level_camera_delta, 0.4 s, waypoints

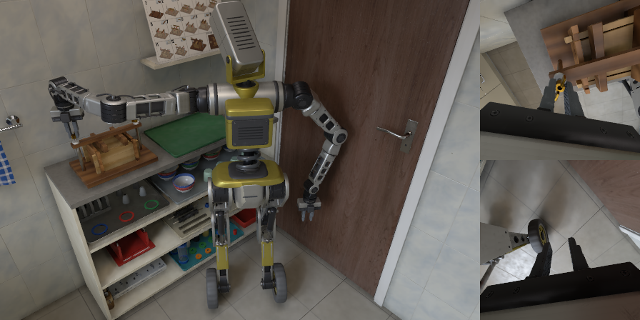R 345 1278 1396, 0 100 0, 100 0 10, 30. L -680 717 1285, 0 100 0, 98 0 18, 16. Base. Camera 1743, 0 55 84, 100 0 0

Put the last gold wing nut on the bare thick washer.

L500504500500500500484 B500500500
